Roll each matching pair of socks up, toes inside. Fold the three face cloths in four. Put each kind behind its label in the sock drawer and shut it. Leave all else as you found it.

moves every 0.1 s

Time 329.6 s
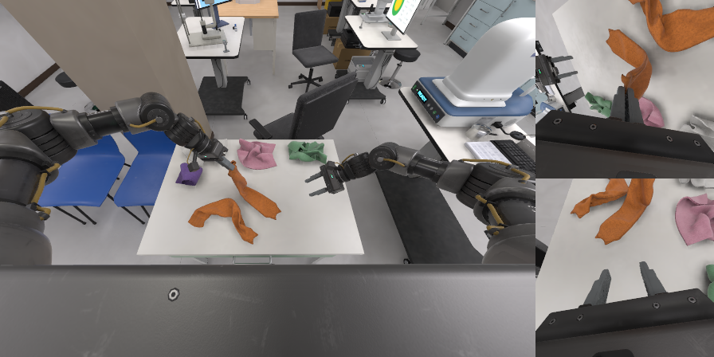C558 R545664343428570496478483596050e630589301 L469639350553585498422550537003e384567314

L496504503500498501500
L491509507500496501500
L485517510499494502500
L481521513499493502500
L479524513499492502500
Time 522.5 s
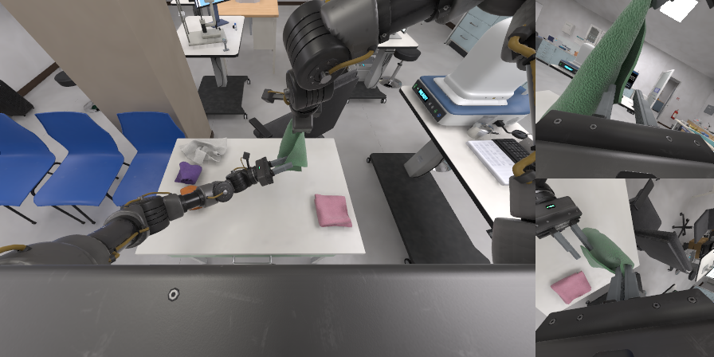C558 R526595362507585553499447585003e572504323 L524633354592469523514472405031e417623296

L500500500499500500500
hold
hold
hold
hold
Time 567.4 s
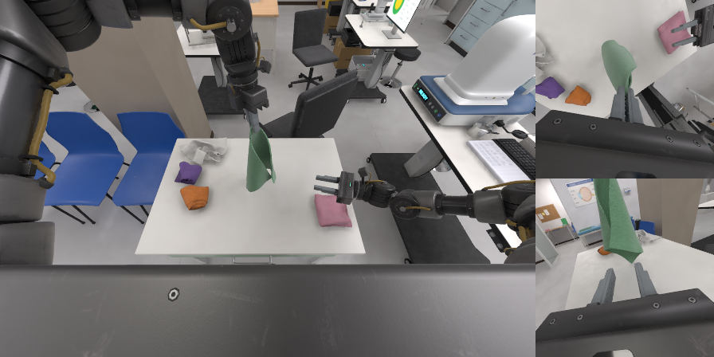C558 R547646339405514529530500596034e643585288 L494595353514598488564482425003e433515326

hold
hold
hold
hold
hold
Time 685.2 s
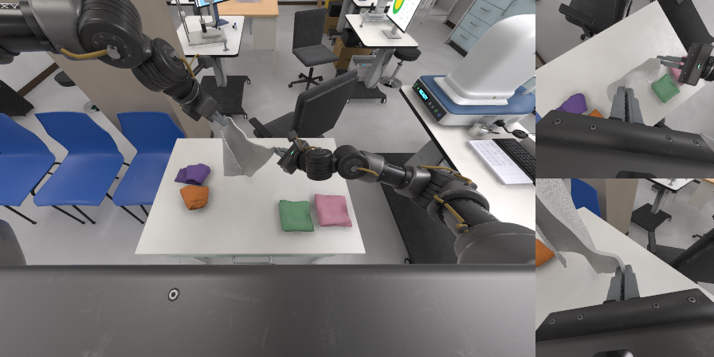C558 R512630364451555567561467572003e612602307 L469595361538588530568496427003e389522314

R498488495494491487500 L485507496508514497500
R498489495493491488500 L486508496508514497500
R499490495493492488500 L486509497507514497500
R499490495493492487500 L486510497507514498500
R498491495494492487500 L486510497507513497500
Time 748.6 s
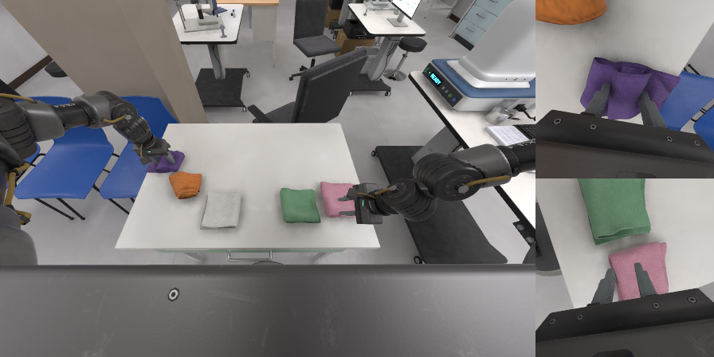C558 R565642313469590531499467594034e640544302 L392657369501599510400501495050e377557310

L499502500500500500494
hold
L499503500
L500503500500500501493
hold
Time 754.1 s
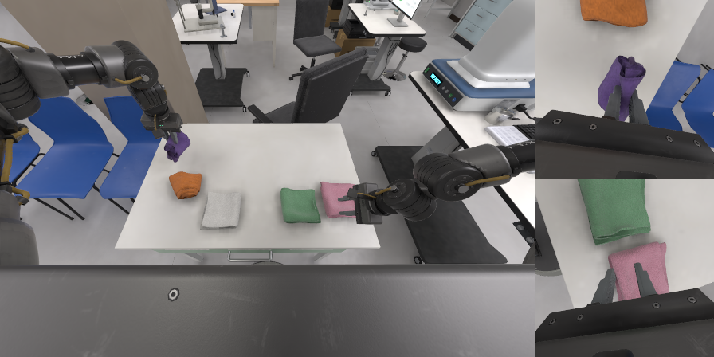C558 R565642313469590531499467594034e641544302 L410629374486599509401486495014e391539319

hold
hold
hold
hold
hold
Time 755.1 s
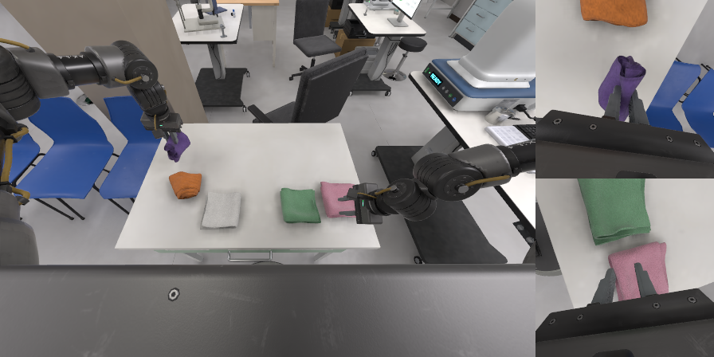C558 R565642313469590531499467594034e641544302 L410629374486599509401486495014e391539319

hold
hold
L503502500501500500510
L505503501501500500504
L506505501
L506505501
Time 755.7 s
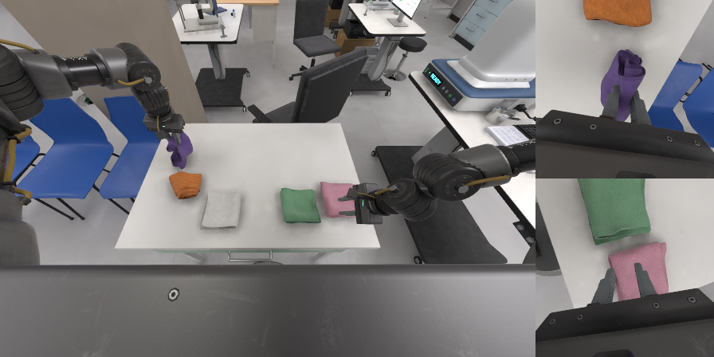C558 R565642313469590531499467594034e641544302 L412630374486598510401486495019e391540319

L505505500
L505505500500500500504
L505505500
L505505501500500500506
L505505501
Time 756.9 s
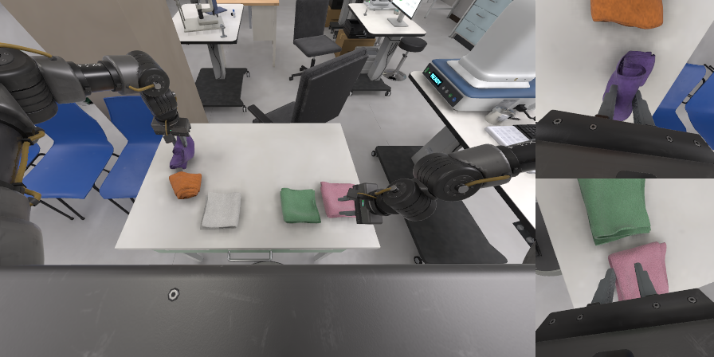C558 R565642313469590531499467594034e641544302 L415635374486598510401486495026e394543321

L500500500500500500490
L500500500500500500490
L500500500500500500491
L500500499500500500491
L500500499500500500494
L500499500500500500494
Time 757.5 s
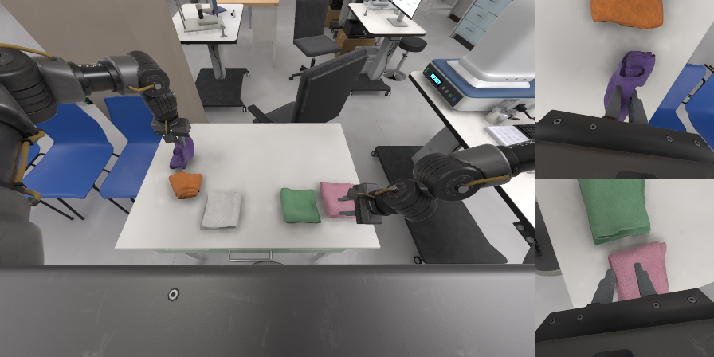C558 R565642313469590531499467594034e641544302 L415635374486598510401486495013e394543321

L500499500500500500493
hold
hold
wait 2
L498495500
L497489500
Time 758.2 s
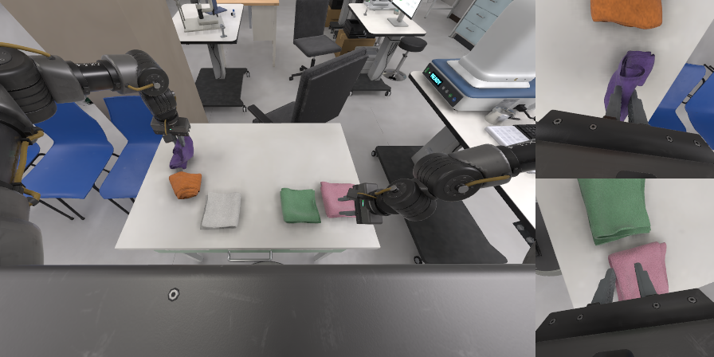C558 R565642313469590531499467594034e641544302 L415634374486598510401486495012e394543321

L494481500500500498500
L492478499e493480493
L489476498500500497500e492477492
L489476498499500497500e492478491
L487477499499499497500e489485490
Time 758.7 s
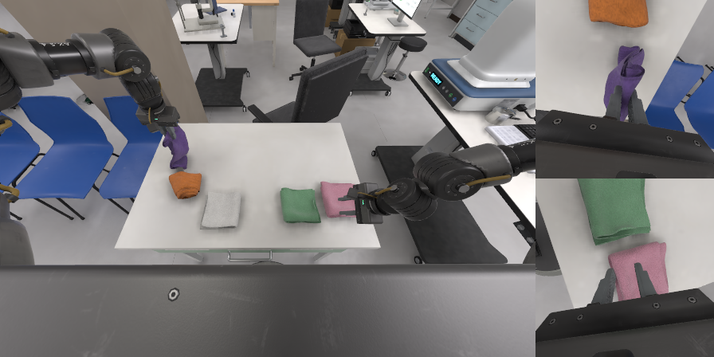C558 R565641313469590531499467594034e641544302 L411622374490599510401491495012e390534318

L487479499500500497500
L484480499500500497500
L483481498500500496500
L482481498500500496500
L481482497500500496500
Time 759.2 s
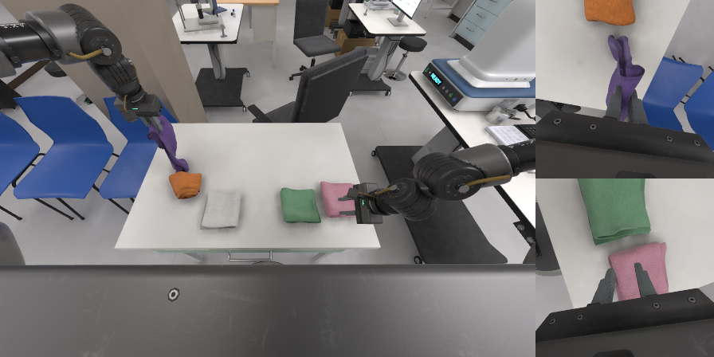C558 R565641313469590531499467594034e641544302 L403613373496599510400497495012e383529312

L483486498500500497500
L487490498
L493495499500500499500
hold
hold
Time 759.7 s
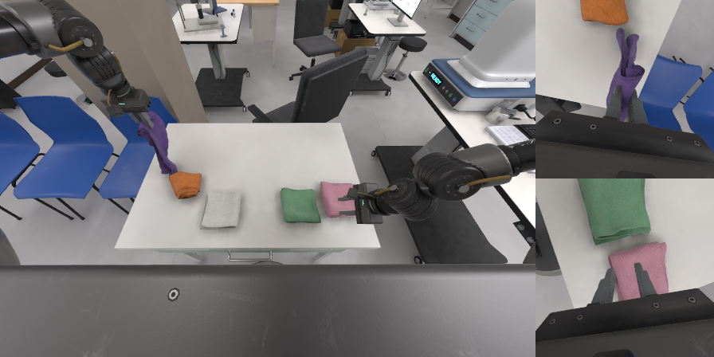C558 R565641313469590531499467594034e641544302 L398609372499599510400499495012e380527309

hold
hold
hold
hold
hold
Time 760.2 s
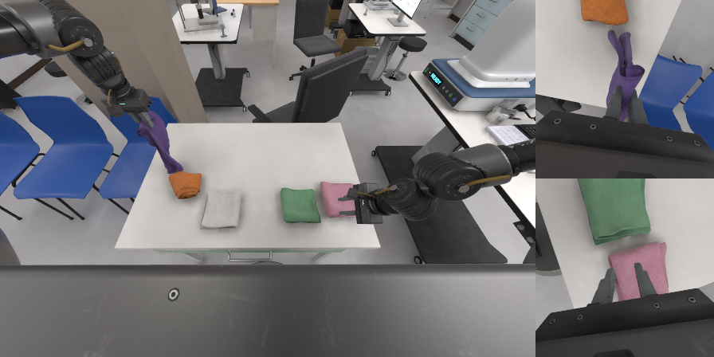C558 R565641313469590531499467594034e641544302 L398609372499599510400499495012e380527309

hold
hold
hold
hold
hold
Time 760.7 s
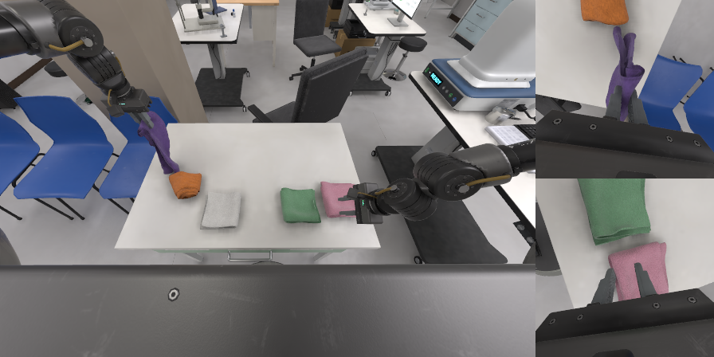C558 R565641313469590531499467594034e641544302 L398609372499599510400499495012e380527309

hold
hold
hold
hold
hold
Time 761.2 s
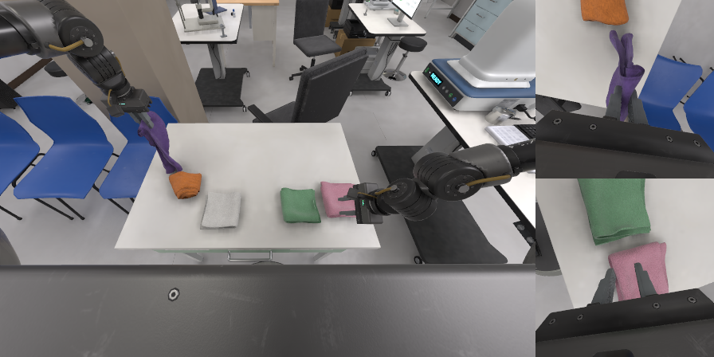C558 R565641313469590531499467594034e641544302 L398609372499599510400499495012e380527309

hold
hold
hold
hold
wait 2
L504494502
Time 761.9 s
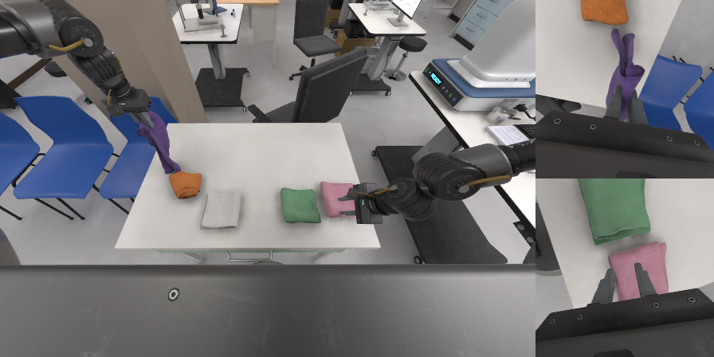C558 R565641313469590531499467594034e641544302 L398609372499599510400499495012e380527309

L509487504501500499500
L517478507502500499500e510485503
L522474508502500500500e515478503
L526477507502500500500e516480504
L529482506502500499500e514486504
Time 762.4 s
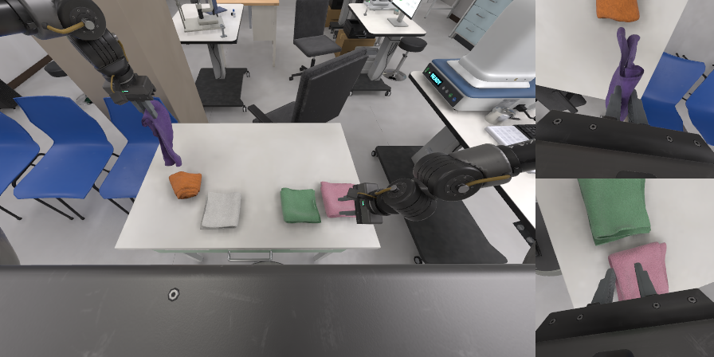C558 R565641313469590531499467594034e641544302 L406600376499599513400500495012e385520310

L531489504502500498500
L533492502502500498500
L535494501501500498500
L537494500501500497500
L538496500501500497500
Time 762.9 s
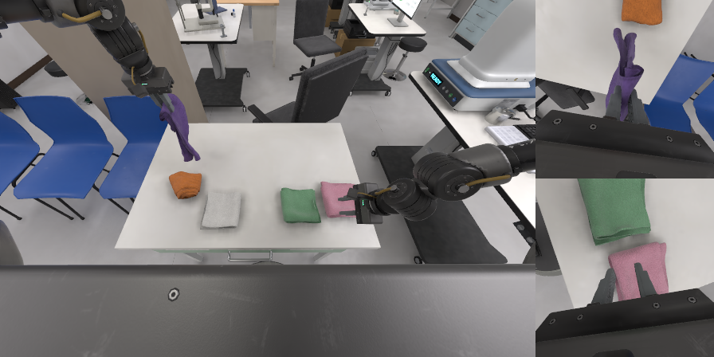C558 R565641313469590531499467594034e641544302 L423596377502599515400503495012e392518314

L539496500501500497500
L539497499501500498500
L539498499501500498500
L538499498501500497500
L537499498501500497500
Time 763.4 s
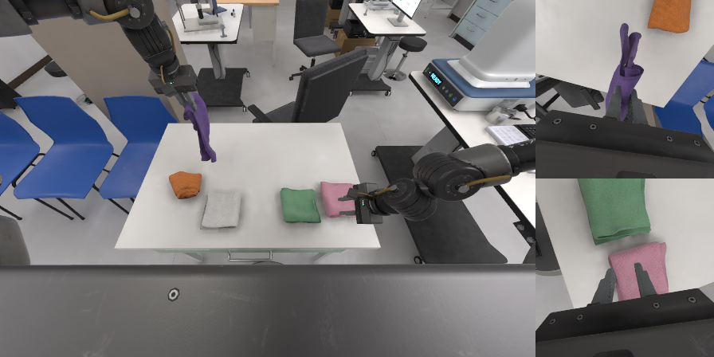C558 R565641313469590531499467594034e641544302 L442594377506598517400507495012e400517318

L536499496
L536500494500500498500e519497507
L536500492500500497500e518497506
L536499491
L536499490500500497500
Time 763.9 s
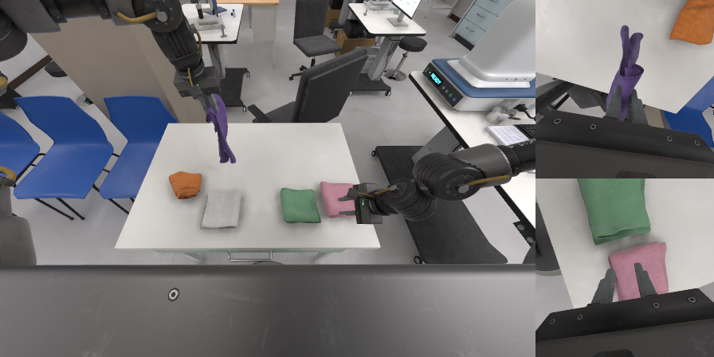C558 R565641313469590531499467594034e641544302 L460594374509598518401510495012e409516321

L535500489
L536500488500500497500
L535500487
L529499488500500498500
L521500491
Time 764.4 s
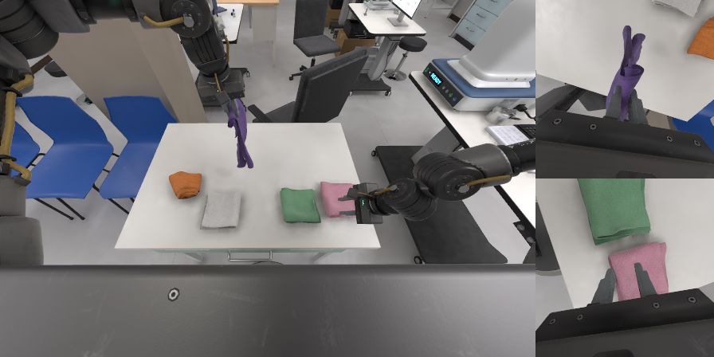C558 R565641313469590531499467594034e640544302 L477594368512598518401513495012e417517324

L511500495
L504500498500500499500
hold
hold
hold
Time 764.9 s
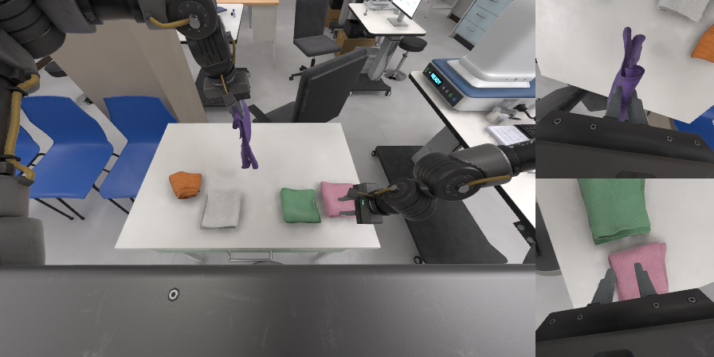C558 R565641313469590531499467594034e641544302 L480594367513598518401514495012e419517325

hold
hold
hold
hold
hold
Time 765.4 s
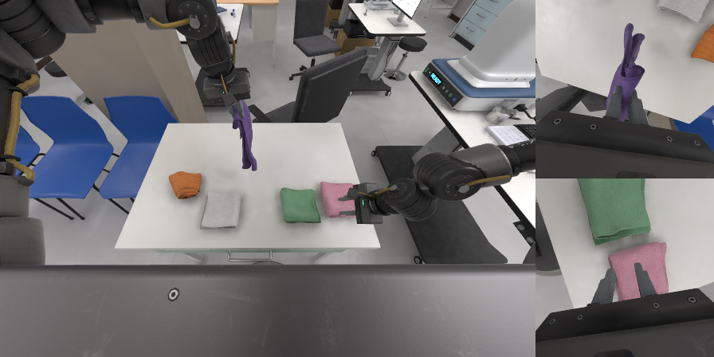C558 R565641313469590531499467594034e641544302 L480594367513598518401514495012e419517325

hold
hold
hold
hold
hold
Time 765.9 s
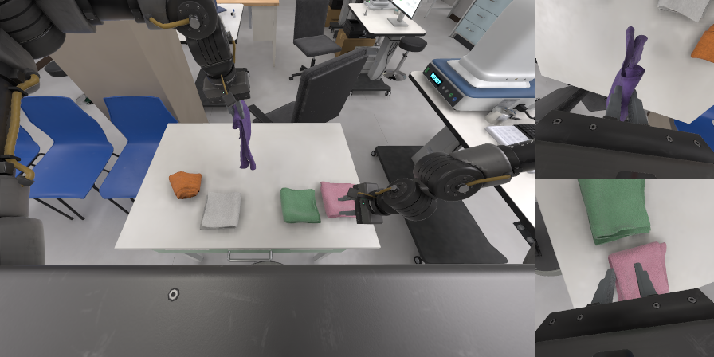C558 R565641313469590531499467594034e641544302 L480594367513598518401514495012e419517325

hold
hold
hold
hold
hold
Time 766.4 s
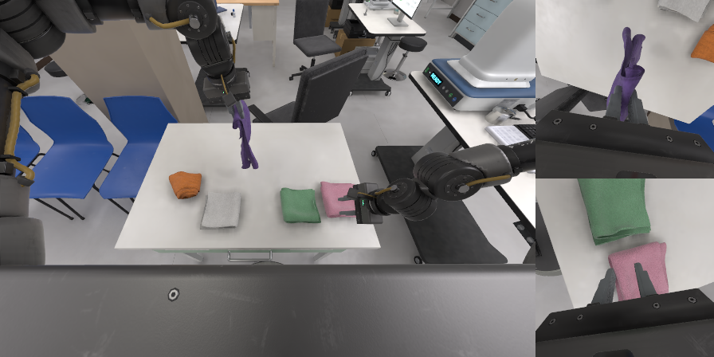C558 R565641313469590531499467594034e641544302 L480594367513598518401514495012e419517325

hold
hold
hold
hold
hold
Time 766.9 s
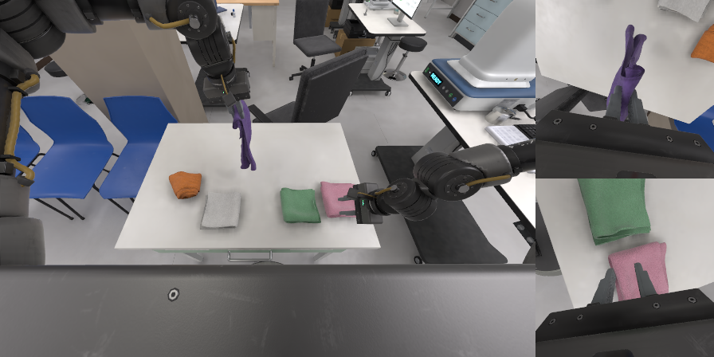C558 R565641313469590531499467594034e641544302 L480594367513598518401514495012e419517325

L494499502500501500500
L488499505
L480498508500502501500
L474498509499502501500
L471498510499503502500
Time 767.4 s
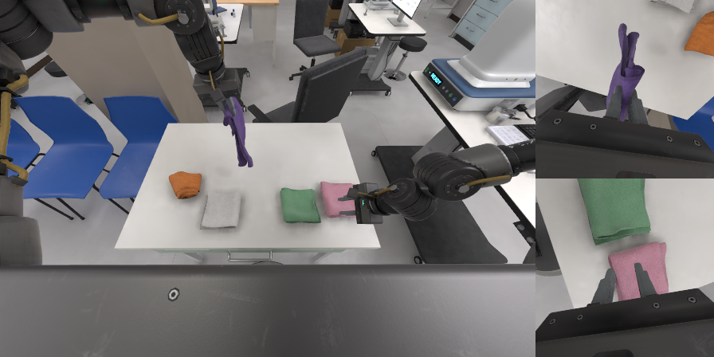C558 R565641313469590531499467594034e641544302 L472594370512598517401513497012e415517324

L471498510499503502500
L471498510500503502500
L472498509500502501500
L471499508499503502500e489496495
L471500507499503502500e490496495
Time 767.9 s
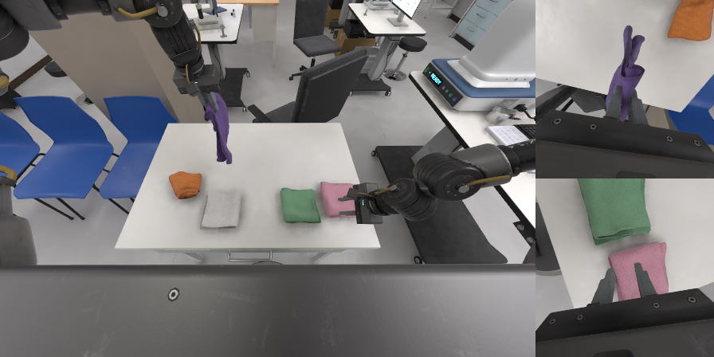C558 R565641313469590531499467594034e641544302 L457593375509598515400509502012e409516321

L471500507499503502500
L471500506500502501500
L470499505500503502500
L470499505500503502500
L470500504500503502500
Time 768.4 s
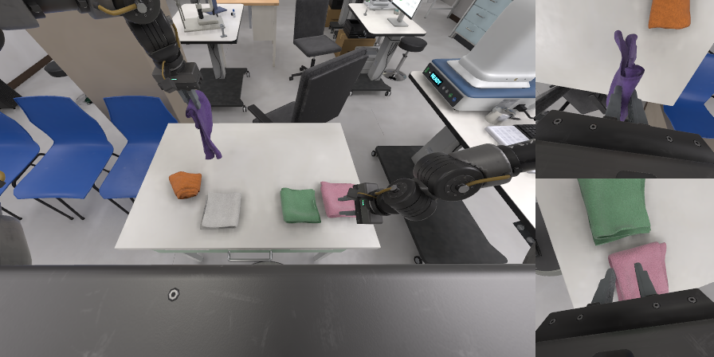C558 R565641313469590531499467594034e641544302 L444593377507599514400506506012e403516319

L470501504500503501500
L470501504500503501500
L469501504500504501500
L469501503500504502500
L469501503500503502500
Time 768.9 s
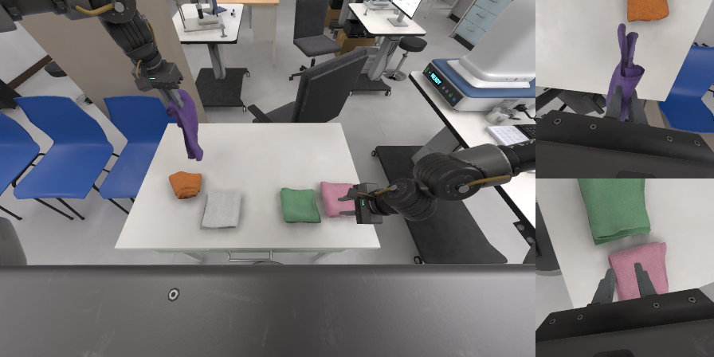C558 R565641313469590531499467594034e641544302 L427594379505599514401504512012e396516316

L469501503500503502500
L470502503501503502500
L470502501501503502500
L470502500500503501500
L470502500500504501500
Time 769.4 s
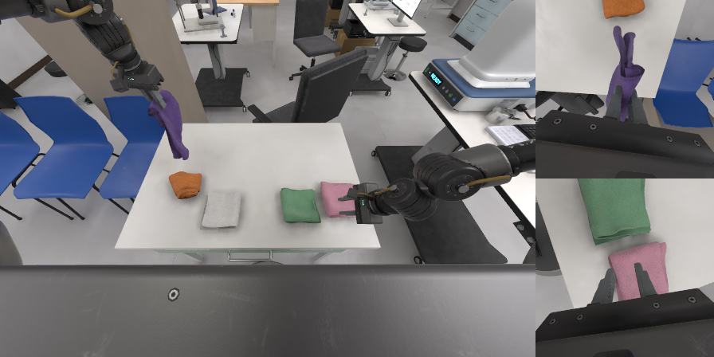C558 R565641313469590531499467594034e641544302 L414595380504599514401501516012e391517313

L470504499500504502500e491499493
L469505499
L468507498501502502500
L468510497501502502500
L470514497500503502500
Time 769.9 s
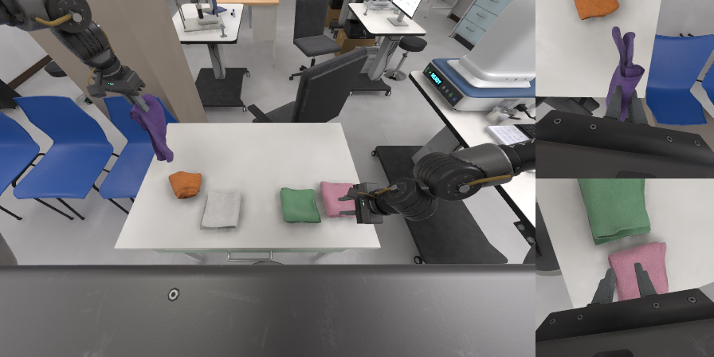C558 R565641313469590531499467594034e641543302 L397598379501599515402498521012e385518309

L479515498500502503500
L491516499500502503500
L505518499500501503500
L514520499500501503500
L521522498499500504500
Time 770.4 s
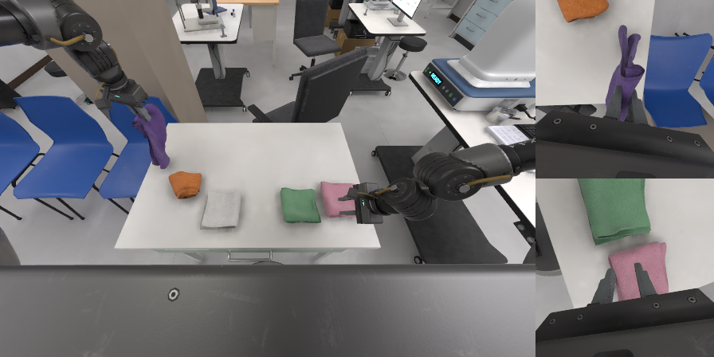C558 R565641313469590531499467594034e641543302 L396607378496599514403493523012e384523310

L524522498499500504500
L525522499499500503500
L525521499500501503500
L524521499
L523520499499501502500
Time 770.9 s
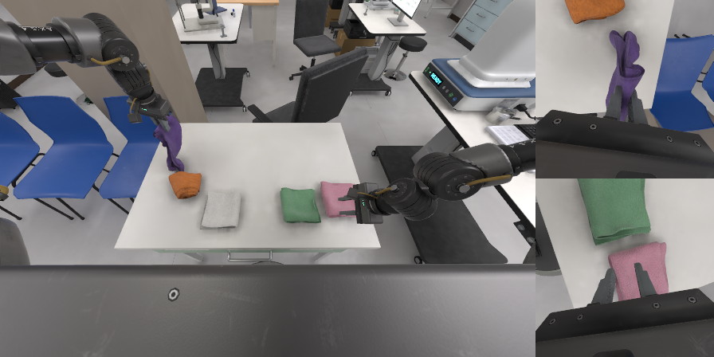C558 R565641313469590531499467594034e641543302 L408618378492599513403489523012e390528316

L522519500499501501500
L523519500499501501500
L524518500500501501500
L523517500500501501500
L524517501499502501500
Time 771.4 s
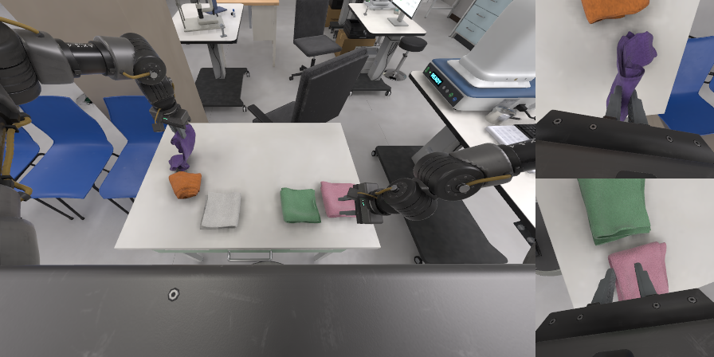C558 R565641313469590531499467594034e641543302 L420627378490599512404488524012e397533321

L524518500499502502500e523508512
L524518501
L524517500500501501500
L525517500
L524516500500502500500
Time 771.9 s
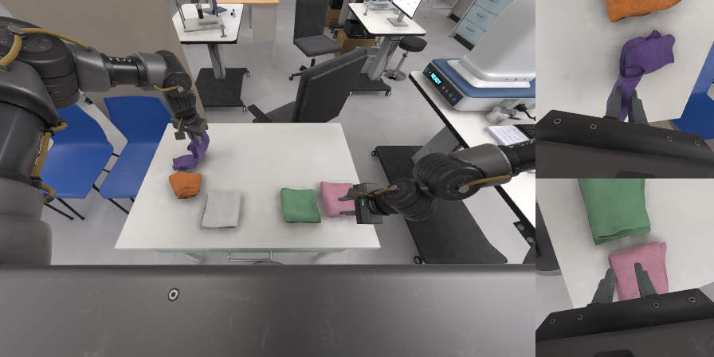C558 R565641313469590531499467594034e641544302 L432636379489599511404486526012e407538327

L525516500
L525516501500502500500
L526516501500502501500
L525515500
L526515499500502500500
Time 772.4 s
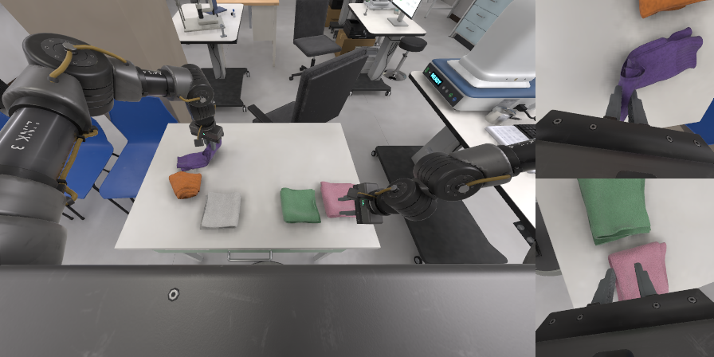C558 R565641313469590531499467594034e640544302 L444644379488599511405486529012e417545330

L525515499500503500500
L526515498500503500500
L526514498501503500500
L522511497
L515508498500502500500
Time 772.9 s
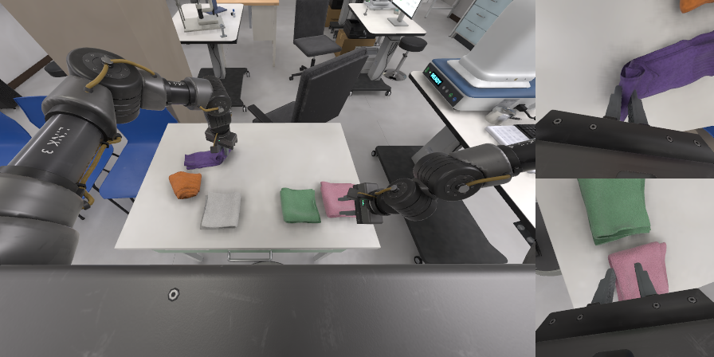C558 R565641313469590531499467594034e640544302 L456651378489599512406486532012e427550332

L508504499
hold
hold
hold
L503502498501500503500
L506504497502500506500
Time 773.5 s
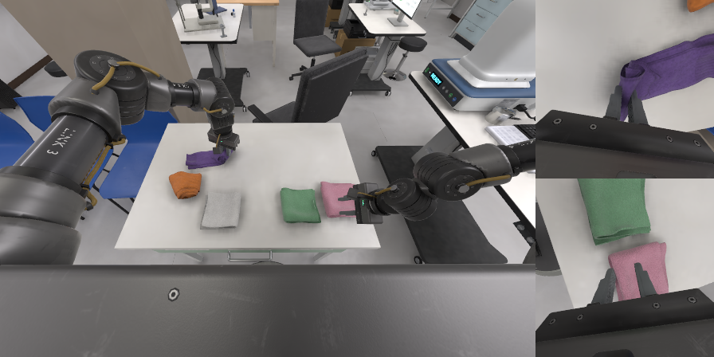C558 R565641313469590531499467594034e641544302 L458652378489599511407486533012e429552332

L508506497503500509500
L508506498504501512500
L507506497505500514500
L505505498505500514500
L502503498505500514500
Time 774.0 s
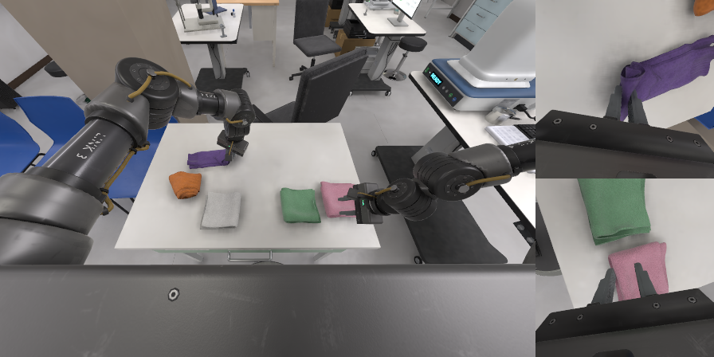C558 R565641313469590531499467594034e640544302 L461655377470594518411465531012e444555333

L501501500505500514500
L499500500505500514500
L498499501505500513513
L495497501503500509500
L492495503502500505532
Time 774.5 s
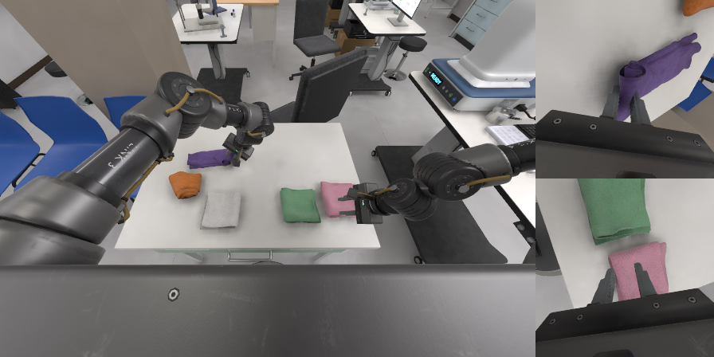C558 R565641313469590531499467594034e640544302 L461655377451584524421446527025e458560331

L491493503
L492492502500500501506
L496490501500500500500
L499490500
L501489500
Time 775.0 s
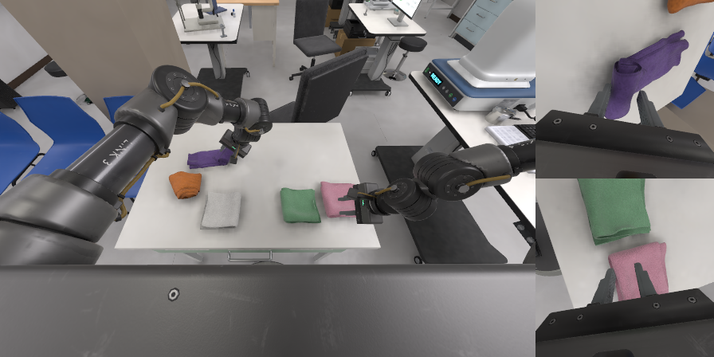C558 R565641313469590531499467594034e641544302 L458651378450583525422444527045e456557331

L501488499
L502487498
L503487497500500500503
L506486497
L508485496e506485499
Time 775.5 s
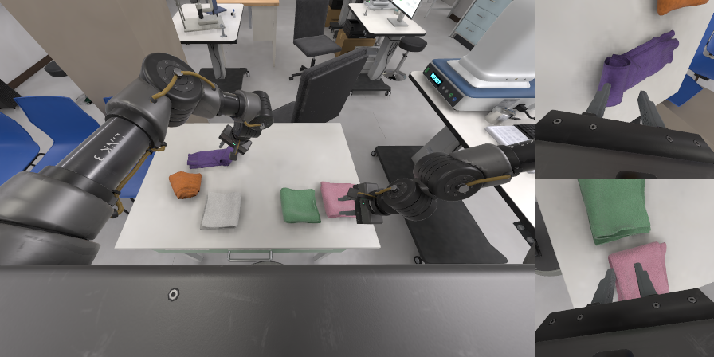C558 R565641313469590531499467594034e641544302 L459644377450583525422444527048e455552332

L510485495e508486498
L511484494
L511486494
L509488496
L505495497
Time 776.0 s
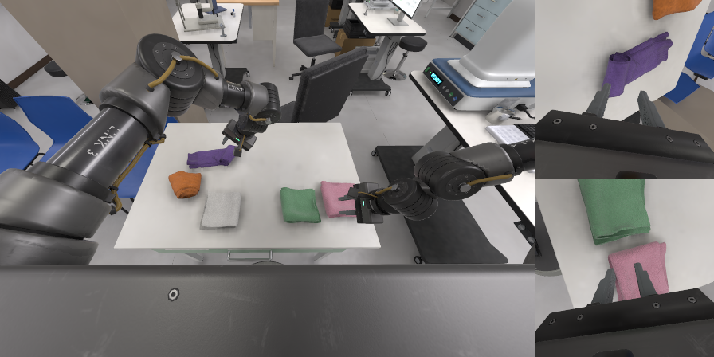C558 R565641313469590531499467594034e641543302 L464637374450583525422444527048e459545331

hold
L500500500
hold
hold
L495500502499499498500
L490501503498498494497
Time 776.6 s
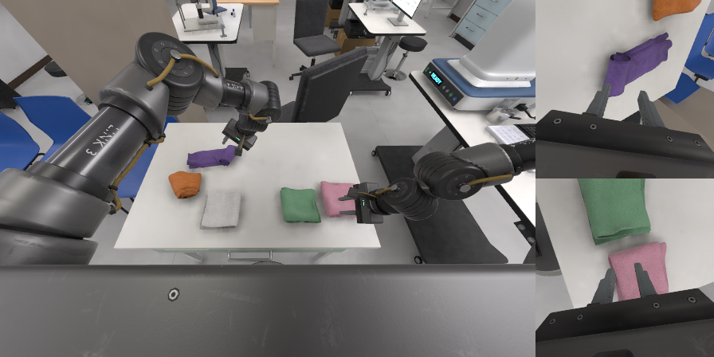C558 R565641313469590531499467594034e640543302 L464637375451584524421445527048e458545331

L483501505497497490500e468488505
L479501506496497487500e460487505
L478501506496497486500e454492504
L479502504496496485500e451495502
L480501503495496485500e453497500
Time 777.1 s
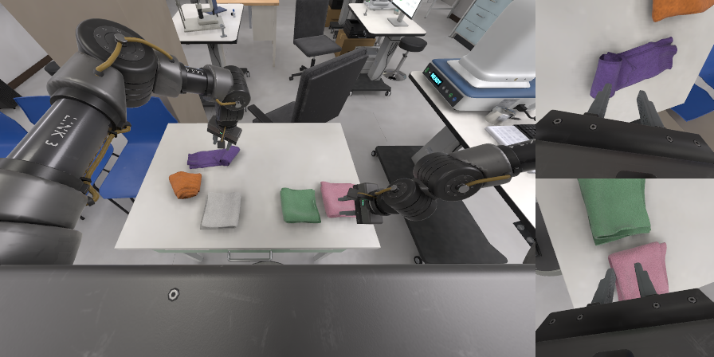C558 R565641313469590531499467594034e641544302 L454638377469594516409466524045e439541332

L481501502495496485497
L479504500496497485500
L479508499496497484500
L480512499496496483500
L483515499496496483500
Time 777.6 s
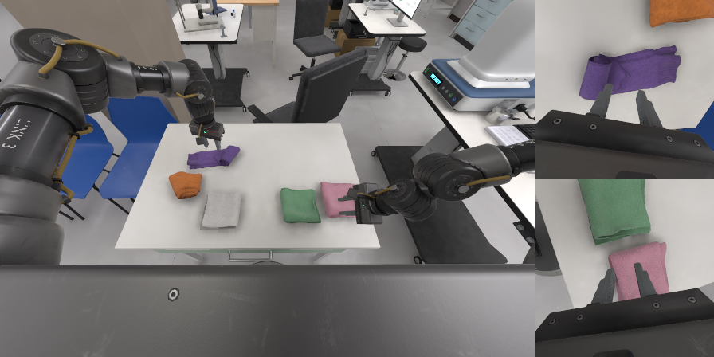C558 R565641313469590531499467594034e641544302 L445642377495600508402493520042e416543330

L489517499497497486500
L495518499498498489500
L500520499499499493500
L501522499
L502521500
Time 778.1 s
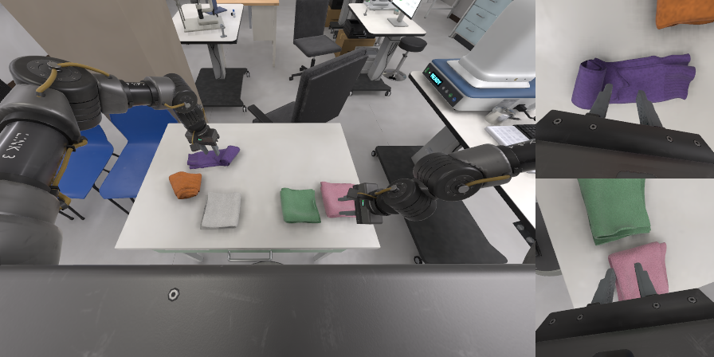C558 R565641313469590531499467594034e641544302 L443651377508599506402507518042e407551327

L502517500
L502509501
hold
hold
hold
L500500500
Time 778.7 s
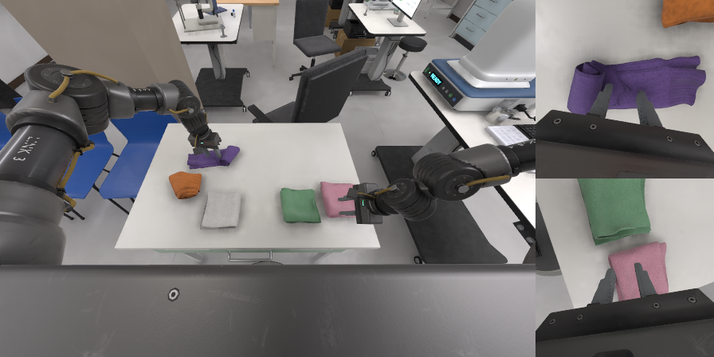C558 R565641313469590531499467594034e641544302 L443655377508599506402507518042e409555328

L500502500
L500504499
L500505499
L500505500
L500505500
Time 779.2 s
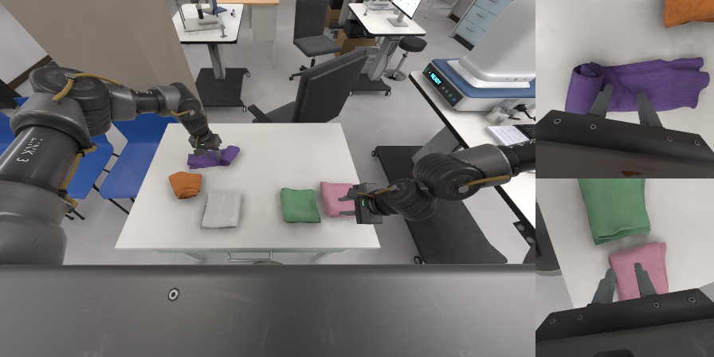C558 R565641313469590531499467594034e641544302 L443657377508599506402507518042e409556328

L500504500
hold
hold
L500501500500500502497
L500501500500500503492
L501500500
